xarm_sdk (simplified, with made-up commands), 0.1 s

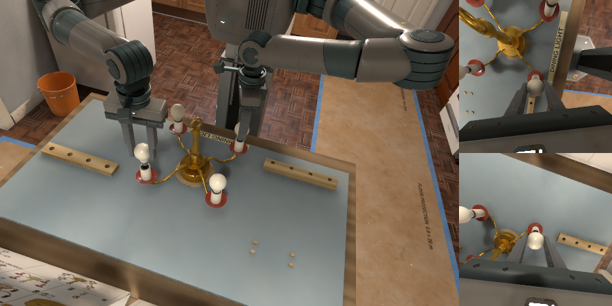R 648 -101 158, 0 -1 -100, 15 -99 1, 42. L 444 109 139, 0 0 -100, -95 -30 0, 42. Base. Camera 1111 212 757, -67 -13 -73, -30 95 10
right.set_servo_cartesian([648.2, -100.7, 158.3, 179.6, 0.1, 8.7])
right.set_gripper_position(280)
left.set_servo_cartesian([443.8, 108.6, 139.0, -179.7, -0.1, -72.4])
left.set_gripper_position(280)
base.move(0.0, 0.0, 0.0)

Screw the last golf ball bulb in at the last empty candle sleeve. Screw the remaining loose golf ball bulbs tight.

right.set_servo_cartesian([648.0, -100.6, 151.2, 179.6, 0.1, 8.8])
right.set_gripper_position(227)
left.set_servo_cartesian([443.3, 108.9, 139.2, -179.9, -0.1, -72.3])
left.set_gripper_position(227)
base.move(0.1, 0.0, 0.0)
